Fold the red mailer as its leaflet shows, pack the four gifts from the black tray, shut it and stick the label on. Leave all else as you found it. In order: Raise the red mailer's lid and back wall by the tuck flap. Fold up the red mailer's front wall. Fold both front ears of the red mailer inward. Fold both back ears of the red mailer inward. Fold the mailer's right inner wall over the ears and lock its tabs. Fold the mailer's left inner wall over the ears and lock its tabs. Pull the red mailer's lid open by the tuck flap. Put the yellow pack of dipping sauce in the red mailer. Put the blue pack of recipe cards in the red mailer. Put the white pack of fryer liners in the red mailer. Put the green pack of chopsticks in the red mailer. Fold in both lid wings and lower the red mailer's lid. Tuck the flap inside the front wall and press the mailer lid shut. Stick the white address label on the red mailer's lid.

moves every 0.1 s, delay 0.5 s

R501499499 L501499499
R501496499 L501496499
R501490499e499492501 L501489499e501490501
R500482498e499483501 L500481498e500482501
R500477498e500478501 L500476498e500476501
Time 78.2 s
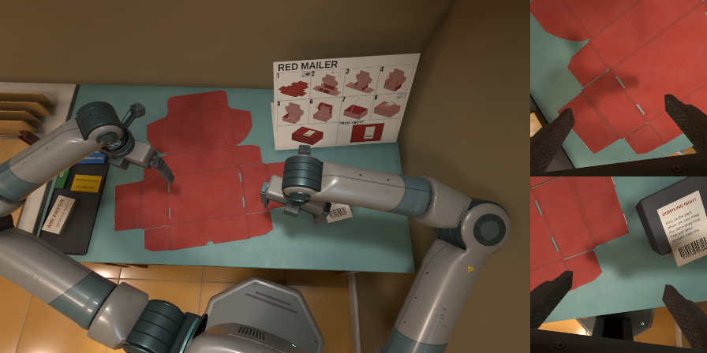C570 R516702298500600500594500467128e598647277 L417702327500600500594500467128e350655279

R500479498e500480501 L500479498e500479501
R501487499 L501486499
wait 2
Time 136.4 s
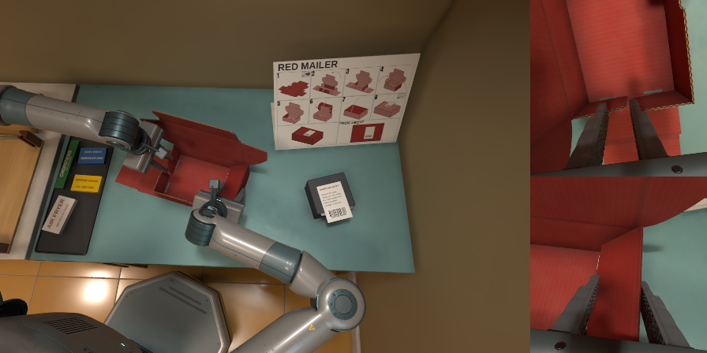C570 R474728323516578560595504469054e537678241 L422722342509599510467512406030e333639340

R507506497498500495472
R507507497498500494500
R505507498498499493490 L498504497499499500500
R507509497498500495490 L497488493500493499500
R508511497499501497490 L497471487501485498500e498478491
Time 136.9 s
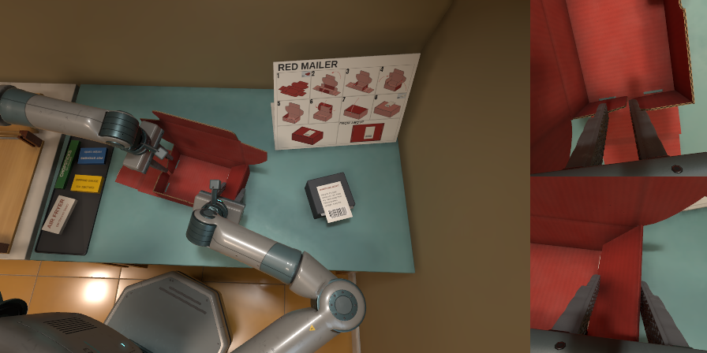C570 R475729323517579560595504469046e537679241 L422722342509599510467512406030e333639340

R506510497499501498490 L508459484501476497500e509469487
L523460483501470497496e526467486
L541473484499464498500e548474488
R502505499499501499494 L554485485499461498495e563480487
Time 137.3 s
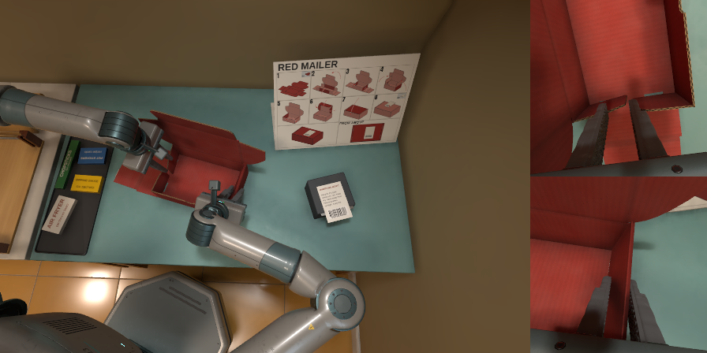C570 R477731322521578558595497470020e537678241 L422721341509599510469512406030e332639339

L561492486498459498500e571485485
R502504499 L563495486499458497494
L563495486499458497500
L563495486499458496494
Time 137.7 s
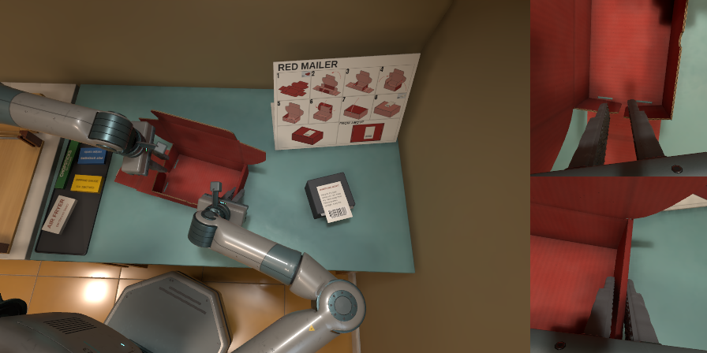C570 R478732322522578558595496470013e537679240 L428709336509599514502514401027e339628335

L563495486499458496500e569500472
L562496486499458496500e568504469
L557504487499461497500e564510470
L550514488499466497491e556518476
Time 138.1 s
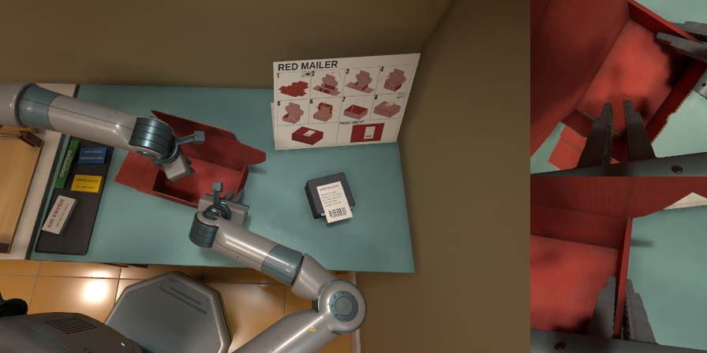C570 R479732322521579558595497470010e537679240 L450706331503599515550511414016e364623328

L532529492499478498500e538523488
L516536496500489498500e521522498
L503529499
L499514500
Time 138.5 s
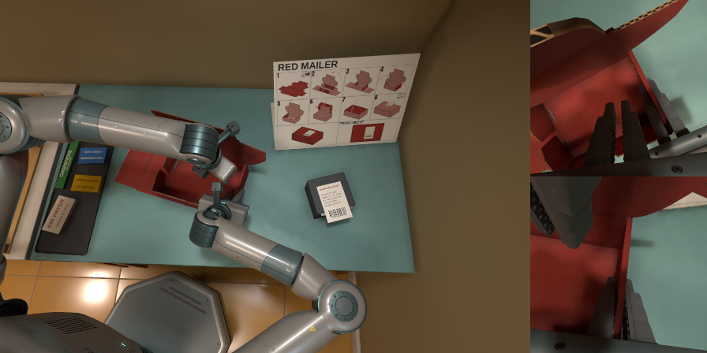C570 R479732322521579558595497470010e537680240 L472705326499599514586508450009e388624318

hold
hold
hold
hold
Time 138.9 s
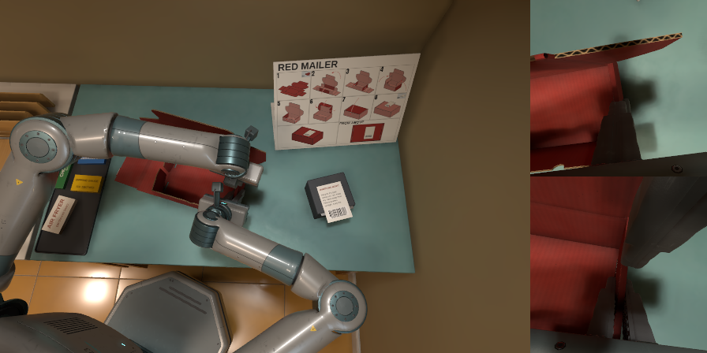C570 R479733322521579558595497470009e537679240 L480716324498599513595506468000e398630315

hold
hold
L498500501
hold
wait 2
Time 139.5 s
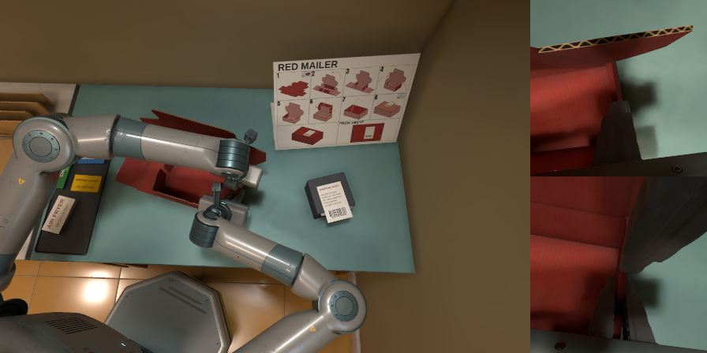C570 R479733322521579558595497470009e537679240 L480717324499599513594506468000e398631315

L498505502
L498511504500499499500
L498516504
R501504499 L498519503
R500507500 L498523503
R499510500499501498500 L499525503
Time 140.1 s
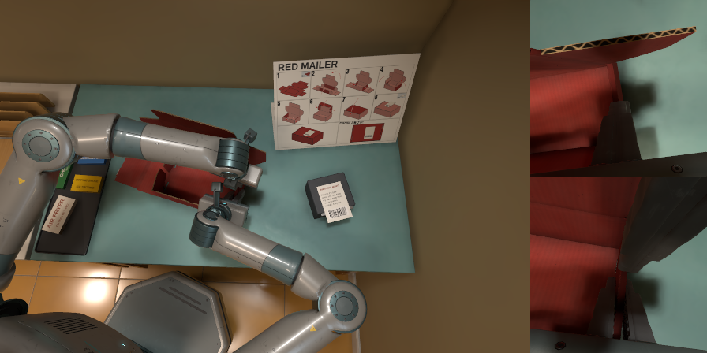C570 R479733322521579558595497470009e537679240 L480717324499599513594506468000e398631315

L499526502
R499508500499501498506
hold
hold
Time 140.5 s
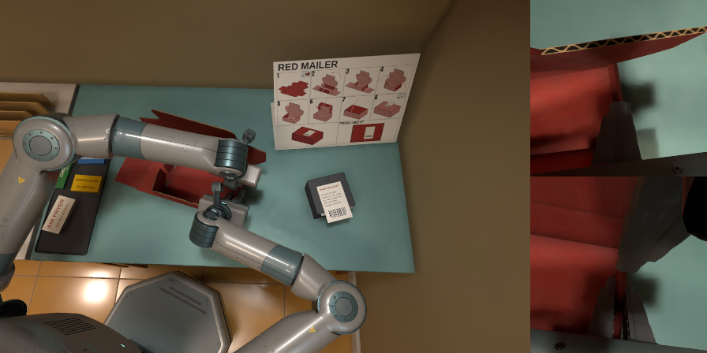C570 R479733322521579558595497470010e537680240 L480719324500599513595504468000e398632317

hold
hold
hold
hold
